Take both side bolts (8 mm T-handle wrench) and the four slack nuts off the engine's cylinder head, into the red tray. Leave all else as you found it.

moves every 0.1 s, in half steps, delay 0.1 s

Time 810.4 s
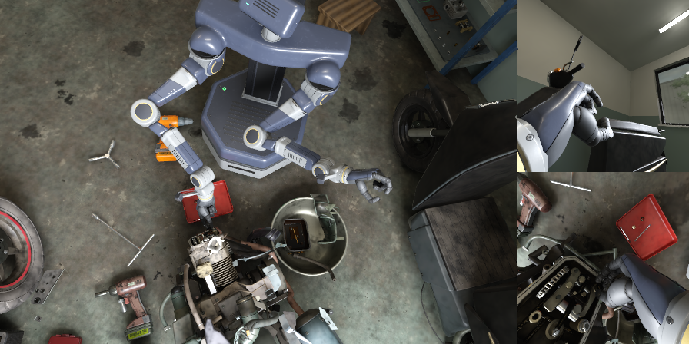C567 R489838325538543419468589532010t513533624i524559625m506556625r490543555l478542551e430768410 L628741329557496418460586468012t518472606i517434608m506457574r490460566l478461560e533797406

Rt501498499i500502500m500503500
Rt501500500
Ri500501500m500503500r500499502l500499501
Ri500501500r500499504l500499503
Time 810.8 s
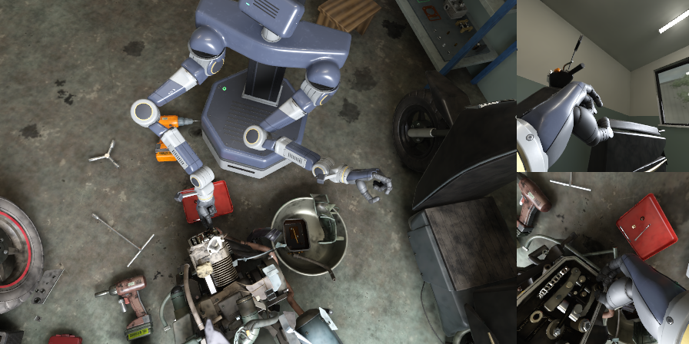C567 R489838325539543419468589532015t514531624i524562626m506559625r490543556l478542551e430768410 L628741329557496418460586468012t518472606i517434608m506457574r490460566l478461560e533797406

Rm501502500r500498507l500498503
Rl501498506
Rr500500502l501499503
Rr500500502l500500503
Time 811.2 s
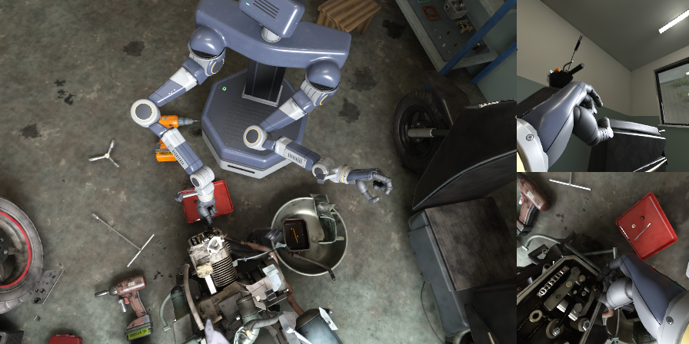C567 R489838325539543419469589532016t514532624i524563626m506562625r490540562l478539556e430768410 L628741329557496418460586468012t518472606i517434608m506457574r490460566l478461560e533797406

Rr500500502l500500502
R500500500508508485500i500499500
R500500500516518464500r500500502
R498498500526532443500l501500501
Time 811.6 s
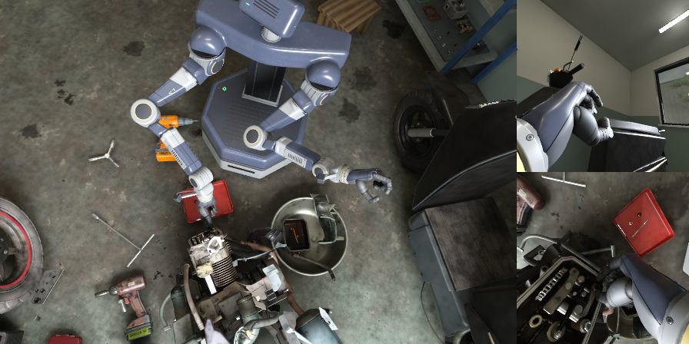C567 R490838325539543419478590537016t514532624i524562626m507562625r490540564l478539558e430769410 L628741329557496418460586468012t518472606i517434608m506457574r490460566l478461560e533797406

R498498502537540424500
R498500500542544414500
R500500500542546410500
R502500502542546410500
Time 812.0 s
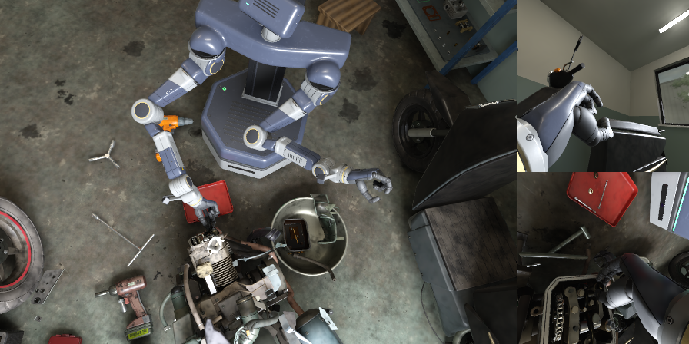C567 R489839325539544419541571557015t514532624i524562626m507562625r490540566l479539559e429780418 L628741329557496418460586468012t518472606i517434608m506457574r490460566l478461560e533797406

R500500502542546410500
R500498500542548410500
R500498500542548412500
R502500502542546412500
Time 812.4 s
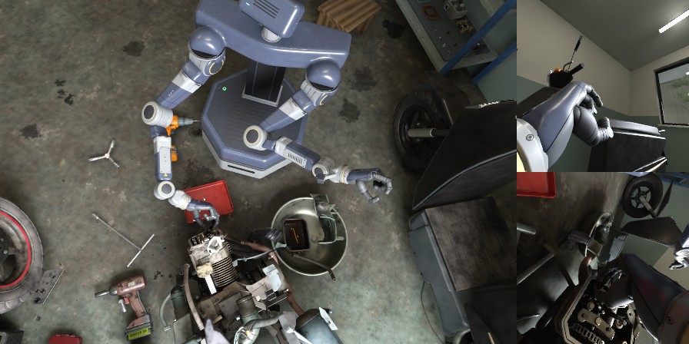C567 R489839325539544419589506545015t514532624i524562626m507562625r490540566l479539559e434796425 L628741329557496418460586468012t518472606i517434608m506457574r490460566l478461560e533797406

R502500502540546412500
R502500502540548412500
R502500502542548412500
R502500500542546412500
